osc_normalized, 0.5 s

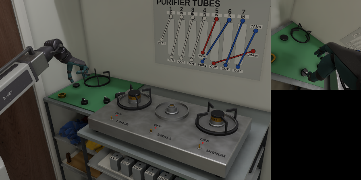R 689 85 152, 0 0 -100, 98 -17 0, 65, tips 15 7 122, 24 87 123, 7 87 123, -8 32 78, -18 32 70. Base. Camera -216 -939 706, 73 53 -44, 56 -82 -7

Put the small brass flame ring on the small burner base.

[-0.036, 0.691, -0.237, 0.004, 0.000, 0.205, -0.40, 0.000, 0.000, 0.000, 0.000, 0.000, 0.000, 0.000, 0.000, 0.000, 0.000, 0.000, 0.000, 0.000, 0.000, 0.000, 0.000, 0.000, 0.000]
